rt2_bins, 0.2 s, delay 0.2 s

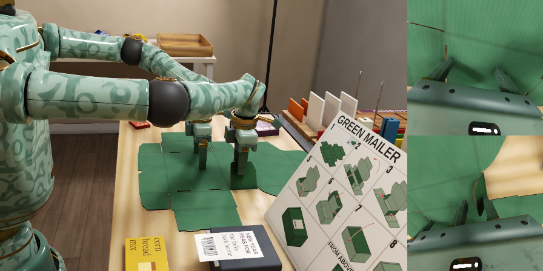R 633 -78 59, 2 8 -100, -9 -99 -8, 35. L 563 75 15, 1 0 -100, -9 -100 0, 94. Base. Camera 285 -972 542, 24 89 -39, 97 -25 4

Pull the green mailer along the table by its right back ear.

0 128 127 128 127 128 128 237 128 128 128 128 128 128 35 128 128 128
